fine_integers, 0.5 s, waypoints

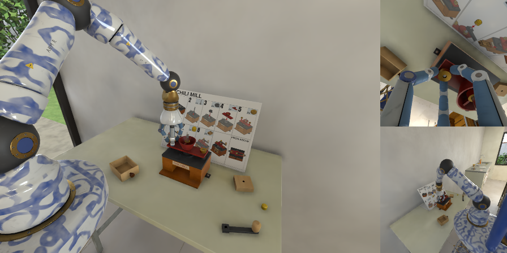R 511 -58 129, 0 -1 -100, 16 -99 1, 26, tips 0 -20 146, 22 11 146, -16 10 146. Base. Camera 7 -428 530, 77 43 -47, 50 -86 3
51133,-5795,12907,31210,2525,11,2641,0,-2023,14611,2170,1096,14641,-1646,963,14646,0,0,0

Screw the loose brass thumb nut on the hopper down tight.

51298,-5747,12959,30691,6317,-6,2331,0,-2150,14667,1593,942,14682,-1724,961,14686,0,5,3
